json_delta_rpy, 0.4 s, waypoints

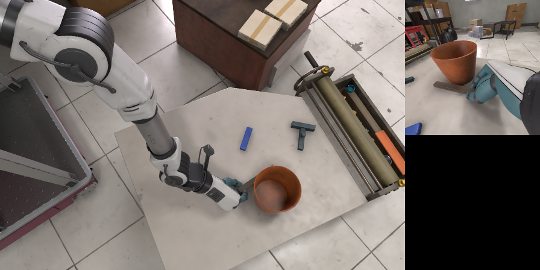R 743 -629 14, 62 -2 -79, -3 -100 0, 3, tips 17 35 124, 15 60 125, 6 45 62, -10 43 55. Camera 517 -749 969, 23 31 -92, 81 -59 0

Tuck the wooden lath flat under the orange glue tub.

{"arm": {"position": {"x": -0.5, "y": 0.1, "z": -2.1}, "grip": 0.08, "thumb": {"thumb_x": -0.7, "thumb_y": -5.0, "thumb_z": 0.2}, "index": {"index_x": 0.2, "index_y": 4.6, "index_z": 0.0}, "middle": {"middle_x": 0.0, "middle_y": 0.1, "middle_z": 0.1}, "ring": {"ring_x": 0.0, "ring_y": 0.0, "ring_z": -0.1}}}
